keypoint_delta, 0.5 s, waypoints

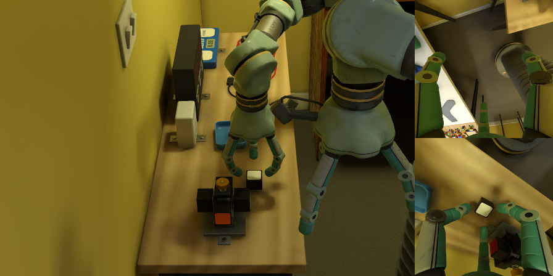R 40 807 969, 0 100 0, -6 0 -100, 53, tips 0 -35 147, 30 17 146, -30 17 146. L 147 556 601, 0 100 0, -21 0 98, 142, tips 0 82 147, 71 -41 147, -71 -41 147. Camera 862, -4 60 80, 100 7 0

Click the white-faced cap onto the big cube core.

R500537500501501505500501496t500500500i500500500m500500500 L500500500
